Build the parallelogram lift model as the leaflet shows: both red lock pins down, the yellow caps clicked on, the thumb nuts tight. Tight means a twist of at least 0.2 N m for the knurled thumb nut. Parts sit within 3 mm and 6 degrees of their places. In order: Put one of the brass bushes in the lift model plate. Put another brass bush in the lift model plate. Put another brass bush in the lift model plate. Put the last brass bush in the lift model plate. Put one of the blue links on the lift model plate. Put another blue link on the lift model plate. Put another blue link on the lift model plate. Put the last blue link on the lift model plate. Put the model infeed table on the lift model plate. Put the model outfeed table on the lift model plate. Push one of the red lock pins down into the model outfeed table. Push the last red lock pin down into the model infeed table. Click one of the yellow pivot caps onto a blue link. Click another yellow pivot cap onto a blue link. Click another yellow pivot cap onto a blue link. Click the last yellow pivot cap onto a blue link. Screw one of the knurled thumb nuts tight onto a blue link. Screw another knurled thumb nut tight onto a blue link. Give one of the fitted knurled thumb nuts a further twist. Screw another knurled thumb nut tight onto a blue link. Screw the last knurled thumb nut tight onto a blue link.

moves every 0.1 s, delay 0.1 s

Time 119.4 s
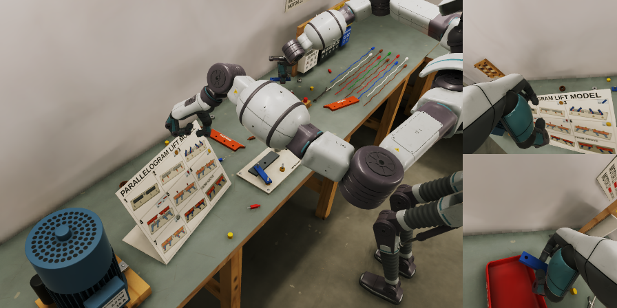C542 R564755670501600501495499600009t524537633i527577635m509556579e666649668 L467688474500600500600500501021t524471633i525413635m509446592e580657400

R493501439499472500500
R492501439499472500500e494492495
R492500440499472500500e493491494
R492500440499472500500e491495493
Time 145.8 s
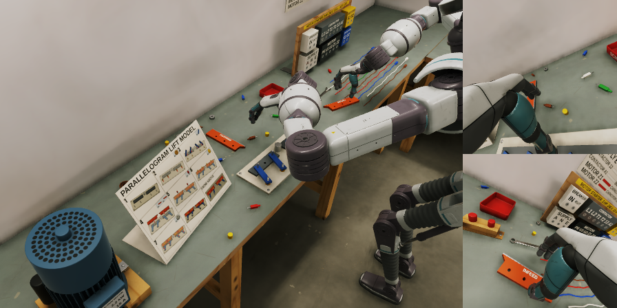C542 R640754648500600501452499588071t522512653i534601654m509605654e745666686 L537744569499600499593500463119t521513652i534372654m509371655e553679444

R499512497t500501500i500500501m500499500 L443488517501506500500e495493511
R500508499i500499500m500499500 L443488518501506501500e494494515
R500506500t500505500i500498500m500497500 L446489517501506501500e494496516
R500504500t500501500i500500499m501500500 L454491514501504501500e495498515
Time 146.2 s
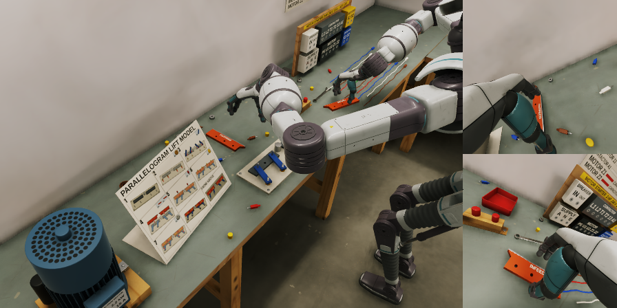C542 R640760646500600501453499588069t522513653i534601655m509604654e741669686 L514739576500600499589500454119t521513652i534372654m509371655e551676449

R500503500t500504500i500499500m500498500 L463493511501502501500e496499514
R500501500t500499500i500502500m500499500 L474495508e497499511
L484497505
L492499502
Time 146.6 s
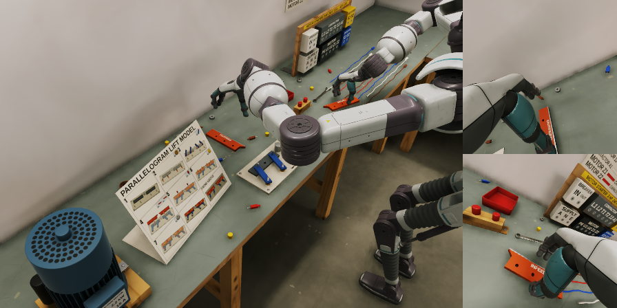C542 R639762646500600501453499588064t522516653i534600654m509602654e741670686 L498735582500600500587500450119t521513652i534372654m509371655e549675456

hold
R500500500
hold
R500501500
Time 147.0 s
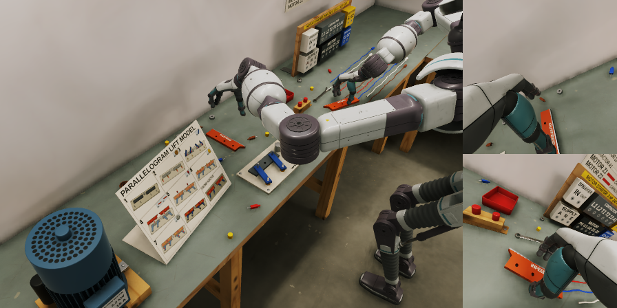C542 R640762646500600501453499588066t522515653i534601654m509601654e741670686 L496735582499600500587501451119t521513652i534372654m509371655e549675457

R501508501
R501514502
R501516502
R500513501
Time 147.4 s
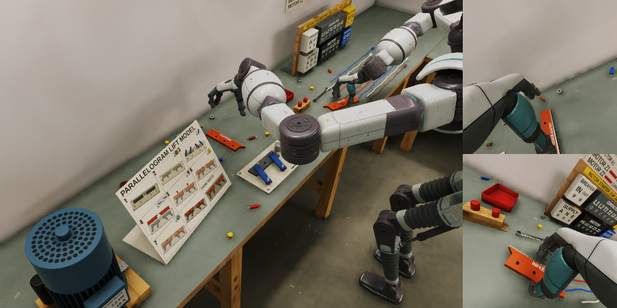C542 R640766647500600501453499588066t522515653i534601654m509601654e741671686 L496735582499600500587501451119t521513652i534372654m509371655e549675457

R500510500
R500507500
hold
hold
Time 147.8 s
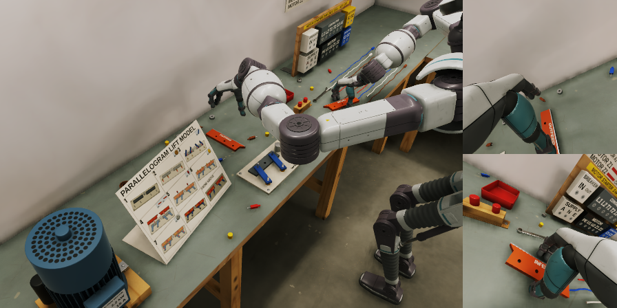C542 R640769647500600501453499588066t522515653i534601654m509601654e740673686 L496735582499600500587501451119t521513652i534372654m509371655e549675457

R500502500t500502500i500498500m500499500
Rt500505500i500495500m500495500
hold
Ri500495500
Rt500505500i500495500m500496500
Ri500495500m500496500
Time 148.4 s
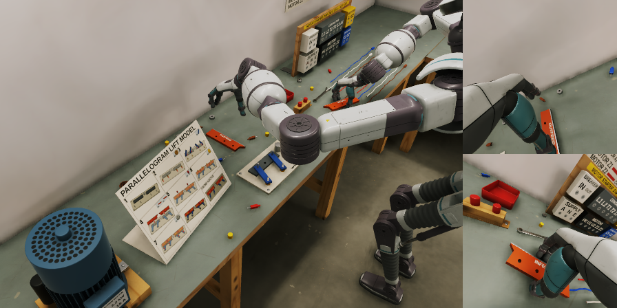C542 R640769647500600501453499588059t521517653i534596654m509597654e740673686 L496735582499600500587501451119t521513652i534372654m509371655e549675457

Ri500495500m500496500
Rt500505500i500495500m500496500
Ri500499500m500496500
Rt500505500i500501500m500496500
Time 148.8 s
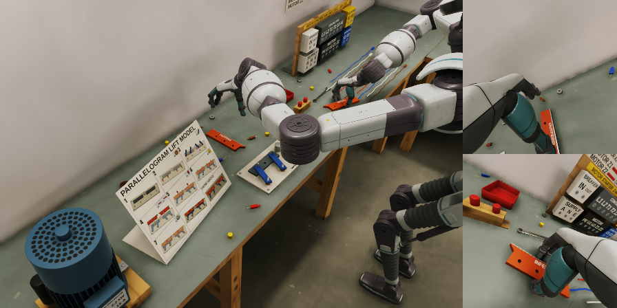C542 R640769647500600501453499588052t521520653i534592655m509592654e740673686 L496735582499600500587501451119t521513652i534372654m509371655e549675457

Rt500505500i500501500m500496500
Rt500506500m500501500
Rt500506500
Rt500504499i500498500m500499500
Rt501512498i499494499m500494499
Rt501520496i499490498m500490497
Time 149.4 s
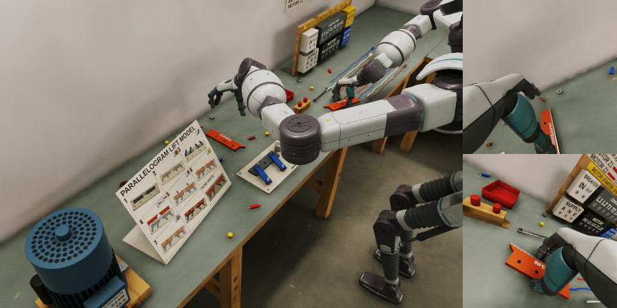C542 R640769646500600501453499588049t521522654i534592655m509591654e740673686 L496735582499600500587501451119t521513652i534372654m509371655e549675457

Rt501522496i499490498m500489497
Rm500489497
hold
Ri499491499
R500502501501500500500
R500500501
R500493501
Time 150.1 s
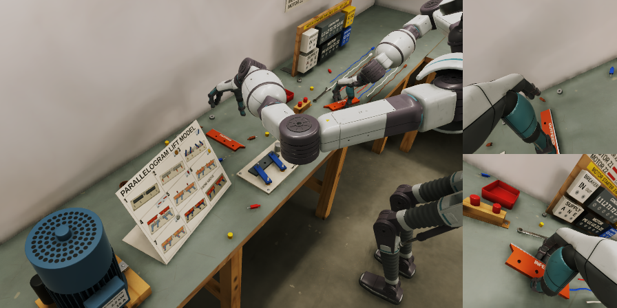C542 R640769646500600501453499588045t522524653i533589654m509589654e740673686 L496735582499600500587501451119t521513652i534372654m509371655e549675457

R499483500501499500500
R494470495501497500500
R488462487500496500500e490484502
R477463477500495500500e471483503
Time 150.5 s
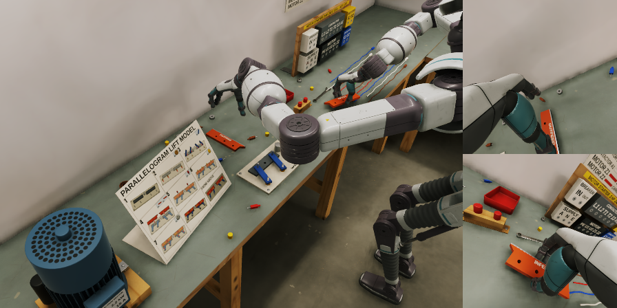C542 R638761645500600502450498587045t522524653i533590655m509589654e741671686 L496735582499600500587501451119t521513652i534372654m509371655e549675457

R468471467500494499500e453489502
R460482460500493499500e439496499
R457490458500493500500e434500495
R456495456500493500500e432503491
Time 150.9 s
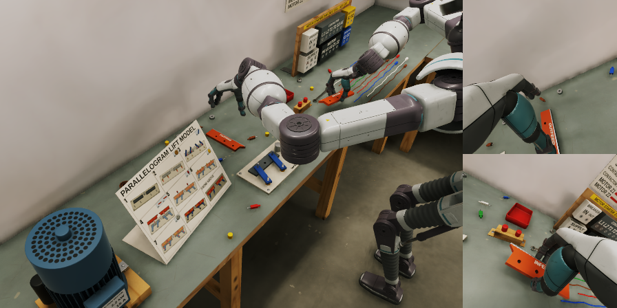C542 R624750631500600501443499582045t521524653i533590655m509589654e724666687 L496735582499600500587501451119t521513652i534372654m509371655e549675457

R457498455499493500500e435505487
R457500455499493500500e436507482
R457500456500493500500e439505480
R456499456500493501500e441504477
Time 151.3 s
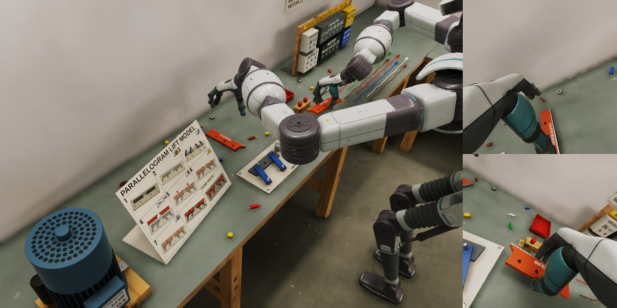C542 R606750613500600501435500576044t522525653i533590655m509589654e696668682 L496735582499600500587501451119t521513652i534372654m509371655e549675457

R456498456500493501500e444504474
R457499456499493501500e448504472
R457499456499493501500
R458500456499493501500
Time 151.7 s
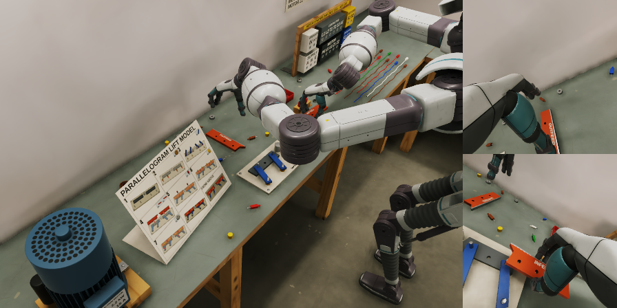C542 R587750594500600500428500569044t522525653i533590655m509589654e672670671 L496735582499600500587501451119t521513652i534372654m509371655e549675457

R459500458500494501500
R465501465
R473502472
R483503483
